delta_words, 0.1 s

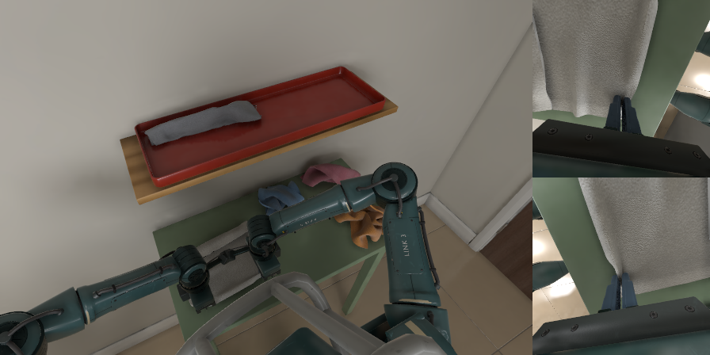R -17 820 380, 0 100 0, -45 0 89, 5. L -171 820 303, 0 100 0, 44 0 -90, 5. Base. Camera 836, -1 75 67, 100 1 0

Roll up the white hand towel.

R right 1 down 3 tipaway 0 open 1 L left 1 down 3 near 1 tipaway 0 close 3 B500500500
